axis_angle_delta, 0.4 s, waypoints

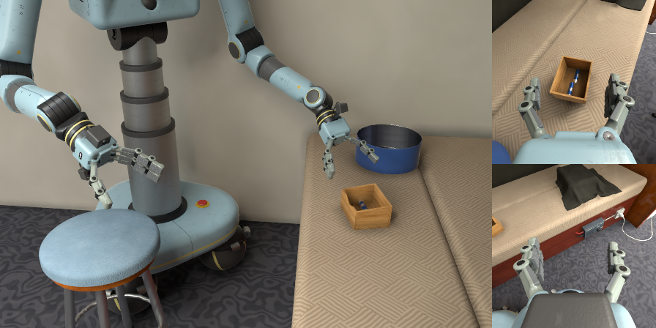R 529 -275 240, 82 28 -51, 29 -95 -5, 104. L 570 298 117, 82 -19 -54, -31 -94 -14, 104. Camera 1302 -583 693, -72 53 -45, 60 80 -2

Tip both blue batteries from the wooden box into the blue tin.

right position: 0.0 0.0 -0.1
left position: 0.6 -3.0 -6.1; rotation: 0.00 0.24 -0.97 1.1; gripper: 5.3
